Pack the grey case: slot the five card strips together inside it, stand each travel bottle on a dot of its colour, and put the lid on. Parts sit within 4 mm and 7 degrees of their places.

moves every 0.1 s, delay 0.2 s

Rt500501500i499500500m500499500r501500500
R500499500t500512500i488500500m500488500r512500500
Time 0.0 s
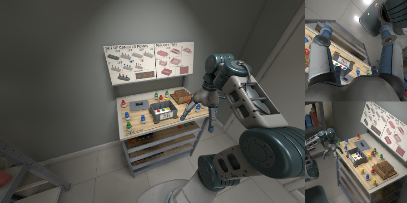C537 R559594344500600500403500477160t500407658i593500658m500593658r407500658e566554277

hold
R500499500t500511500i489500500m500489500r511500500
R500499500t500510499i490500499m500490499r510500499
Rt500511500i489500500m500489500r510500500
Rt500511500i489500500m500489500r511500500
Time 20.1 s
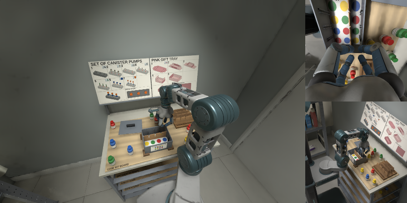C537 R522639373499600500551500586023t500479658i521500658m500522658r478500658e545553307

R548500531
R548501531500500499500
R547501532
R546505531
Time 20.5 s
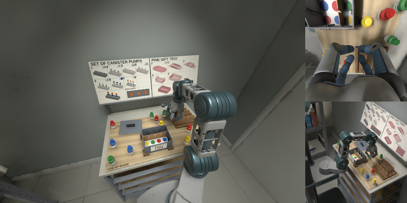C537 R543639387499600500551501586023t500479658i521500658m500522658r478500658e550555317

R546509530
R540513527
R532516522
R522514515
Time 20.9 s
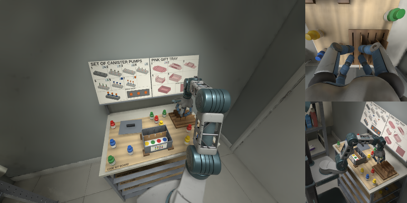C537 R562642399499600499551501586023t500479658i521500658m500522658r478500658e556560330

R514510509
R507506505
hold
hold
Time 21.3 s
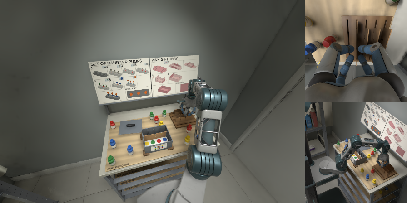C537 R569647404500600500551501586023t500479658i521500658m500522658r478500658e559563335

hold
hold
hold
hold
hold
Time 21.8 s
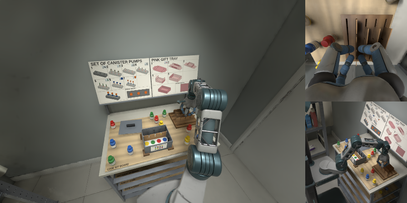C537 R569647404500600500551500586023t500479658i521500658m500522658r478500658e559563335

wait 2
R500507501
R500514501
R500518501500501500500
R500519500
R500516499
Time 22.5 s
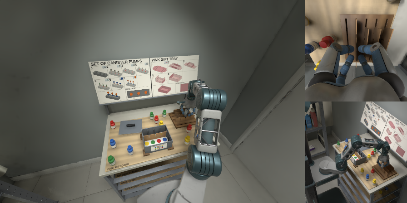C537 R569651404500600500551500586023t500479658i521500658m500522658r478500658e559564336

R500511500
hold
R500501500
hold
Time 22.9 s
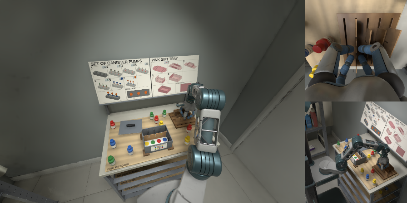C537 R569657404500600500552500586023t500479658i521500658m500522658r478500658e559565338

hold
Rt500506500i494500500m500494500r506500500
hold
Rt500506500i494500500m500494500
Rt500506500i493500500m500494500r506500500
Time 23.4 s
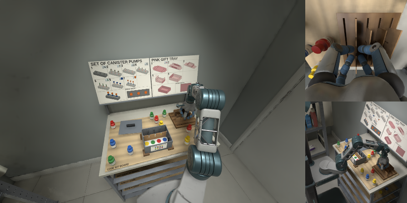C537 R569657404500600500552500586016t500483658i518500658m500518658r482500658e559565338

Rt500506500i494500500m500494500r506500500
Rt500501499i496500499m500494499
Rt500503499i496500498m500497499r502500499
Rt500508495i488500493m500489493r510500494
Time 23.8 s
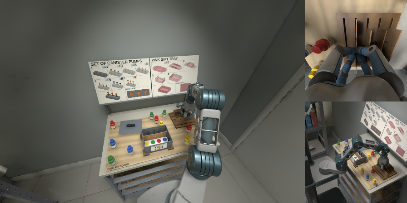C537 R569656404500600500552500586008t500487658i514500659m500514659r487500659e559565338

Rt500514493i480500488m500482489r518500489
Rt500517490i475500484m500477485r523500485
Rt500516491i477500485r522500486
Ri477500486r521500487
R500494500t500515492m500479487
R500485500
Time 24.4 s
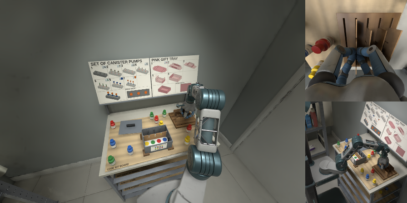C537 R569657404500600500552500586004t500489657i512500657m500512657r489500657e559565338

R500471500
R500458500500500499500
R496451497
R490451491500500499500e494491484
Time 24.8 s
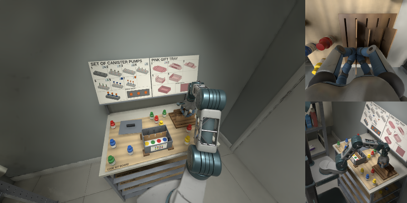C537 R569648404500600500552500586004t500489657i512500657m500512657r489500657e558563335

R479461482e492488477
R468477472500500499500
R460490465
R457497463499500499500
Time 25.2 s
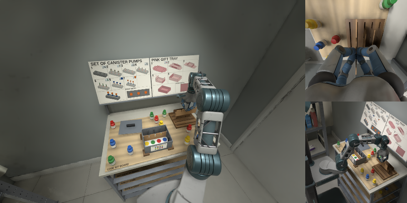C537 R563630399501600501552498586004t500489657i512500657m500512657r489500657e554557325

R457500463
R457501464
R457500464500500499500
R457500463
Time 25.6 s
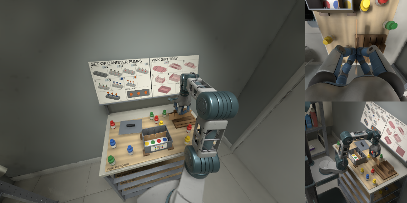C537 R545629383503600501552498586004t500489657i512500657m500512657r489500657e549553310

R457500463
R457501463499500500500
R458502464e503502484
R458504465499500500500
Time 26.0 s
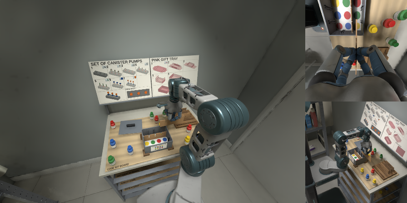C537 R527629368504600502551496586004t500489657i512500657m500512657r489500657e548553298

R463506468
R469507474499500500500
R477506481
R485504488
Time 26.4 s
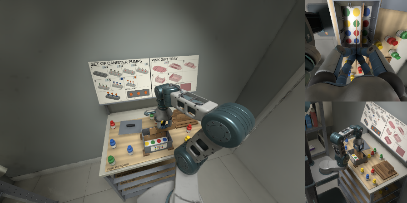C537 R511631353505600502551496586004t500489657i512500657m500512657r489500657e549554294

R492503493
hold
hold
R500499501500500500500
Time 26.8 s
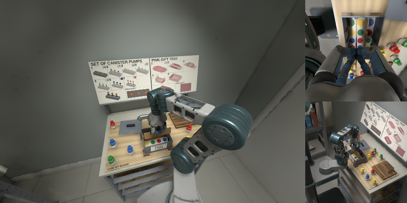C537 R505633348505600501551496586004t500489657i512500657m500512657r489500657e548555294

hold
R500500500
hold
Rt500515491i478499486m501479487r521499487
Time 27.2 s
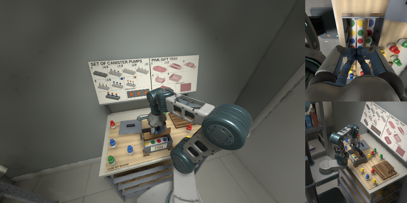C537 R505632349505600501551497586004t500489657i512500657m500512657r489500657e548555294

Ri478499486m501479487r521499487
Ri478499486m501479487r521499487
Ri478499486m501479487r521499487
Ri478499486m501479487r521499487
R499502500500499501500i478499486m501479487r521499487
R498505500i478499486m501479487r521499487
R499507500i478499486m501479487r521499487
R499507500i478499486m501479487r521499487
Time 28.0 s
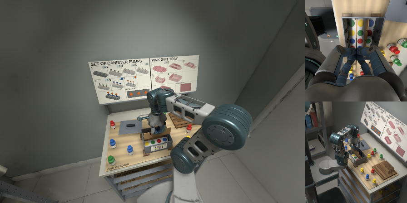C537 R505633349504600501551497586003t500489657i512500657m500512657r489500657e548555294

R498506500500500501500i478499486m501479487r521499487
R498505499i478499486m501479487r521499487
R499506499i478498486m501479487r521498487
R500508500500500501500i478498487m501479487r521498487
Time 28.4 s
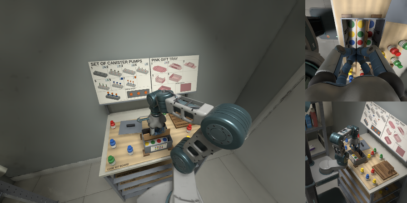C537 R504636349503600501551497586003t500489657i512500657m500512657r489500657e548554294

R501511501500500502500i478498487m501479487r521498487
R502515501499500503500i478498486m501479487r521498487
R502520500499500503500i478498486m501479487r521498487
R502523500499500503500i478498487m501479487r521498487
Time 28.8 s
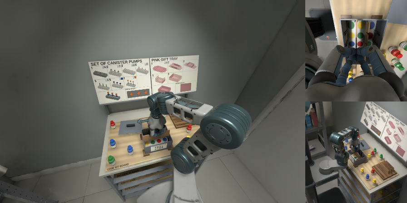C537 R505640349502600501551498586003t500489657i512500657m500512657r489500657e547554295

R502525500i478498487m501479487r521498487
R501525500i478498487m501479487r521498487e497498512
R500521500i478498487m501479487r521498487e500498513
R500517500i478498486m501479487r521498487e500498512
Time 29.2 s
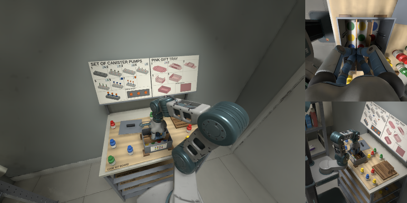C537 R505650349499600499551501586003t500489657i512500657m500512657r489500657e545553298

R500511500i478498486m501479487r521498487e500499508
R500506500i478498487m501479487r521498487e501499505
R500502500i478498487m501479487r521498487
R500501500i478498487m501479487r521498487
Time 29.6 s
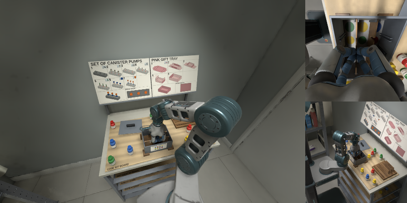C537 R505656349499600499551501586003t500489657i512500657m500512657r489500657e545553302

Ri478498487m501479487r521498487
Ri478498487m501479487r521498487
Ri478498487m501479487r521498487
Rt500508496i488499494m501489494r511499494
Rt500501500i500500499m500501500r499500500
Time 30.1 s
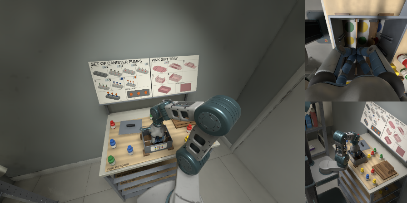C537 R505657349498600500551501586006t500488658i513500658m500513657r487500657e545553302

Rt500498500i502500500m500502500r498500500
Rt500496500i504500500m500504500r496500500
Rt500491500i508500500m500508500r492500500
R500500500t500490500i509500500m500509500r491500500
Rt500493500i507500500m500506500r494500500
Rt500498500i502500500m500502500
R500494500t500501500
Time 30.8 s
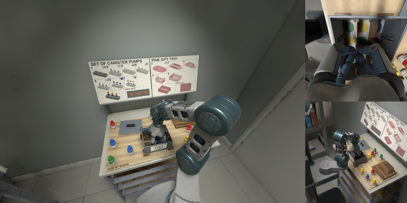C537 R505657349498600500551501586023t500479658i521500658m500521657r480500657e545553302

R500484500r501500500
R500471500
R501460500
R508462509
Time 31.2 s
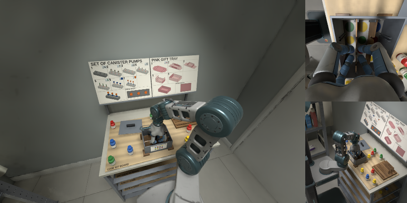C537 R505652349498600500551501586024t500479657i522500658m500521657r479500657e548553299

R522475523
R533489534500500499500
R538497539
R539500540
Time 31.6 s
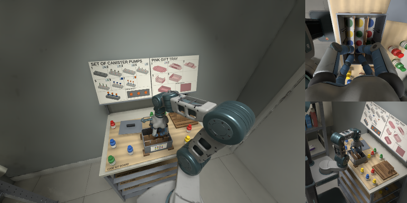C537 R511639355498600500551501586023t500479657i521500658m500521657r479500657e550553298

R540500540
R540500540
R539500540
R539501540
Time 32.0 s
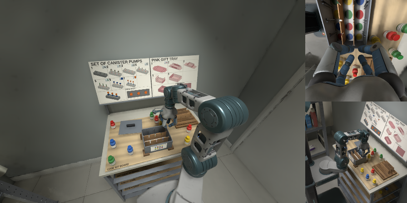C537 R527639372499600499551501586023t500479657i521500658m500521657r479500657e549553307

R539501540
R539501540501501499500
R538501540
R537505540501500499500
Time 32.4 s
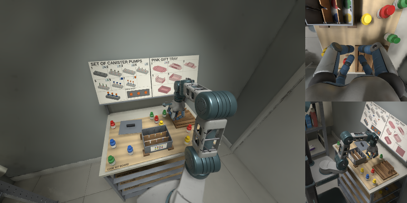C537 R544639389499600499551501586023t500479657i521500658m500521657r479500657e551556321

R536510538
R532514534
R525515527
R518513520501500499500
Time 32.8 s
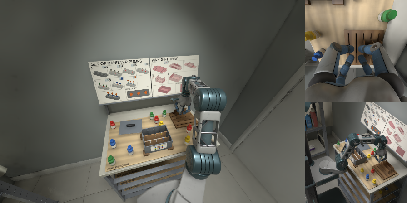C537 R559641405499600499551501586023t500479657i521500658m500521657r479500657e556563336

R511510513
R505506507
hold
hold
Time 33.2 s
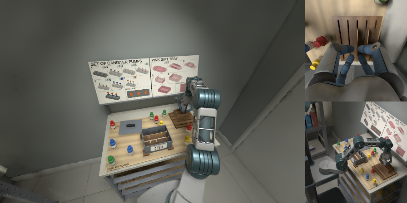C537 R566646412500600499551501586023t500479657i521500658m500521657r479500657e558568342

hold
hold
hold
R500507500
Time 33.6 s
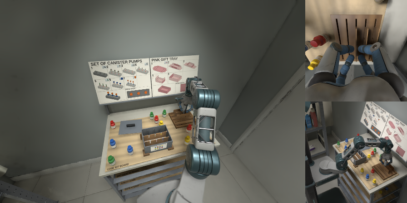C537 R567647413500600500551500586023t500479657i521500658m500521657r479500657e558568342

R500514500e504505502
R501519500
R501519500
R499516500
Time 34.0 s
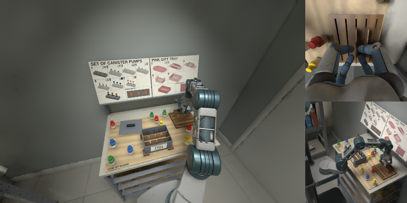C537 R567651413500600500551500586023t500479657i521500658m500521657r479500657e559569343

R499510500
R500505500
hold
R500500500
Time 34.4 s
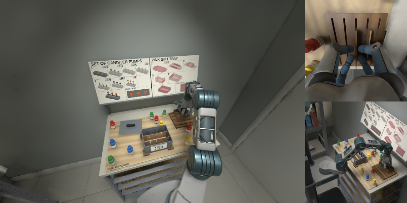C537 R567656413500600500551500586023t500479657i521500658m500521657r479500657e559570344

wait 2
Rt500505500i495500500m500495500r504500500
hold
Rt500505500i494500500r504500500
Rt500505500i494500500m500495500r504500500
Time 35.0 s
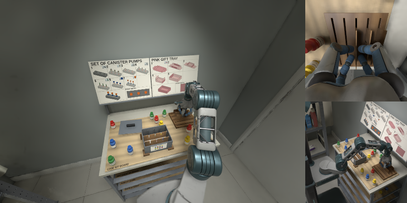C537 R567656413500600500551500586019t500481658i520500658m500520657r481500657e559570344

Rt500505500i494500500m500495500r504500500
Rt500505500i494500500m500495500r504500500
Rt500500499i500500499m500495500r504500500
Rt500503498i495500497m500496498r503500498
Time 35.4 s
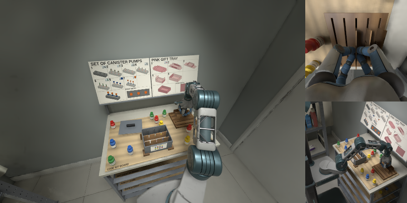C537 R567656413500600500551500586009t500487658i514500658m500514658r485500657e559570344

Rt500509495i486500492m500488493r511500494
Rt500515493i478500488m500481488r518500489
Rt500516491i476500486m500479486r521500487
hold
R500494500t500514492
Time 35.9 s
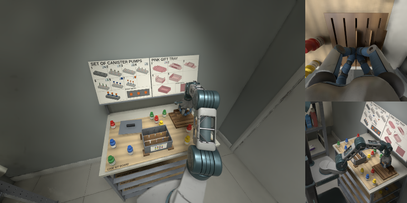C537 R567656413500600500551500586004t500488657i512500657m500512657r488500656e559570344

R500485500
R500472500500496500500
R500459500500488499500
R496452497500481499500
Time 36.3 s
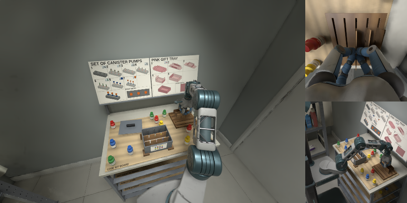C537 R567652413500600500551500586004t500489657i511500657m500511656r488500656e559568343

R489450491500476499500
R478460482500474499500
R467477473500475499500
R460491466500477499500
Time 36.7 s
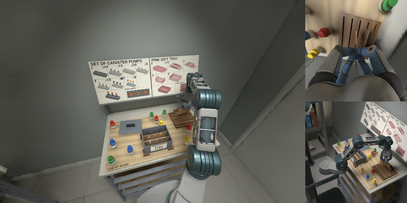C537 R564632410501600501524499597004t500489657i511500657m500511656r488500656e555563336

R457498464500478499500
R457500464500479499500
R456500464500479500500e496490468
R457500464500479500500e499492470
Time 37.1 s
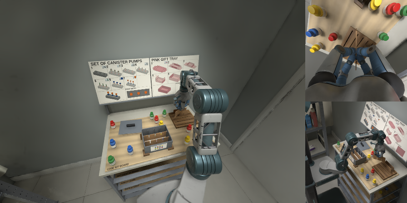C537 R547629396502600503490498599004t500489657i511500657m500511656r488500656e550556321

R458500464500479500500
R457500465500479500500
R456500465500479500500
R457500464500479500500
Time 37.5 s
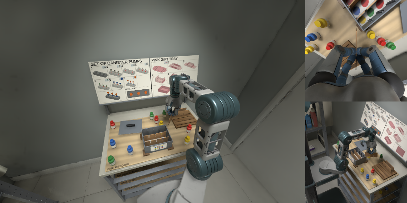C537 R529629381502600505460497591004t500489657i511500657m500511656r488500656e550553309

R457500464500479500500
R457501465500479501500
R458503466500480501500
R463505469500482501500
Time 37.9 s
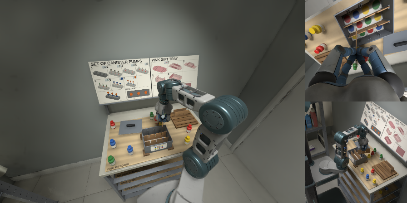C537 R511629365501600506434496575004t500489657i511500657m500511656r488500656e550553302

R469506475500484500500
R478506482500488500500
R485504488500492501500
R492502493
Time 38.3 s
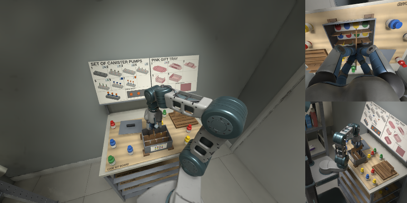C537 R496631353499600507417495555004t500489657i511500657m500511656r488500656e549553301

R497501497499499500500
hold
Ri478499486m501480488r519499488
hold
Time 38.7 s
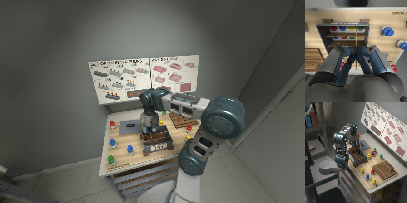C537 R493632351499600507414495551004t500489657i511500657m500511656r488500656e549553301

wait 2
Ri478499486r519499488
Ri478499486r519499488
Ri478499486r519499488
Ri478499486m501480487r519499488
Ri478499486m501480487r519499488
R500502500499499500500i478499486m501480487r519499488
R499505499i478499487m501480488r519499489
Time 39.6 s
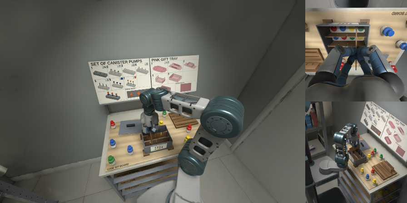C537 R493632351499600507414495551004t500489657i511500657m500511656r488500656e549553301

R499507500499499501500i478499487m501480488r519499489
R500507499i478499486m501480487r519498488
R501506499i478498486m501480487r519498488
R501505498i478498486m501480487r519498488
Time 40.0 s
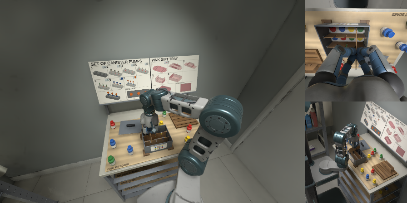C537 R493635350498600505414495550004t500489657i511500657m500511656r488500656e548553302

R500506498499500500500i478498486m501480487r519498488
R500508500i478498486m501480487r519498488
R500512502498500499500i478498486m501480487r519498488
R499515503497500499500i478498487m501480488r519498489
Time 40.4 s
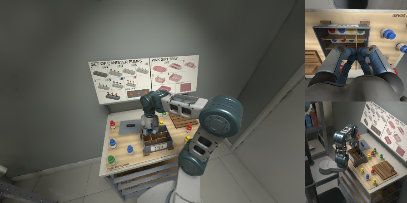C537 R493637350498600505414496550004t500489657i511500657m500511656r488500656e548553302

R499519503496500499500i478498487m501480488r519498489
R499523503496500499500i478498486m501480487r519498488
R500524502i478498486m501480487r519498488
R500523501i478498486m501480487r519498488
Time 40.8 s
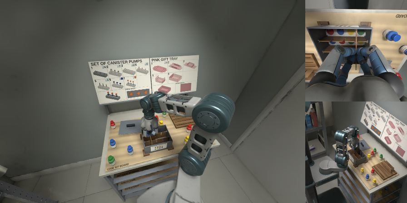C537 R493645351500600499414500550004t500489657i511500657m500511656r488500656e542553307

R501518500i478498486m501480488r519498489
R500513500i478498486m501480488r519498489
R500507500i478498486m501480488r519498489
Ri478498486m501480487r519498488
